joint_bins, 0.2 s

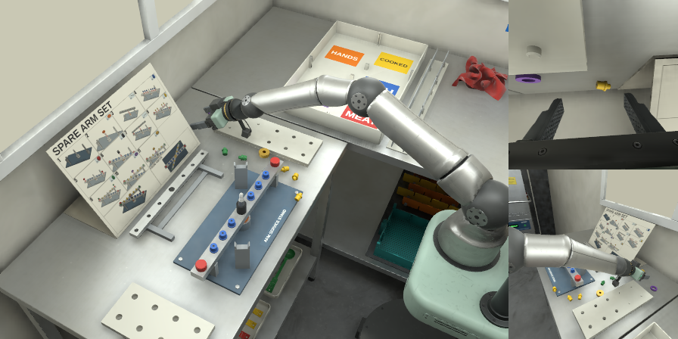R joints 18 68 20 57 37 1 120, 906 -92 41, 84 5 -53, -6 100 -1, 78. Torso joints 483. Camera 181 891 1089, 32 -60 -73, -88 -48 0

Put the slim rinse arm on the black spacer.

122 144 127 106 133 121 131 182 128
